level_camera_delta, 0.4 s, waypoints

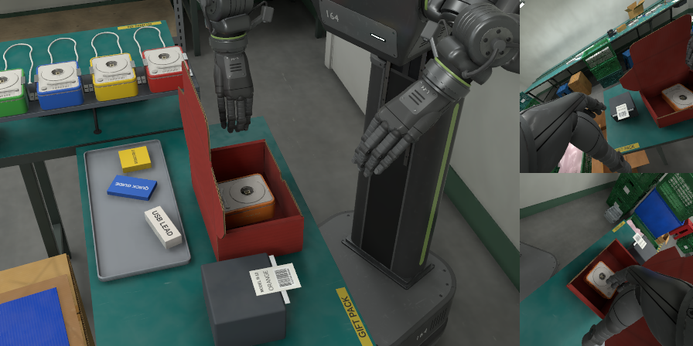R -50 666 980, -17 90 39, 28 43 -86, 81, tips 12 -9 104, 18 87 105, 3 88 105, -11 88 102, -24 87 87. L 175 569 723, -10 98 15, 85 0 52, 81, tips 13 10 103, 18 -89 104, 3 -90 105, -11 -90 102, -24 -88 86. Base. Camera 852, -1 65 76, 100 1 0

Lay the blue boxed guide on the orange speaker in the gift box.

R431437561470519498500i500500500m500500500r500500500l500500500 L500500500500500500500 B500500500
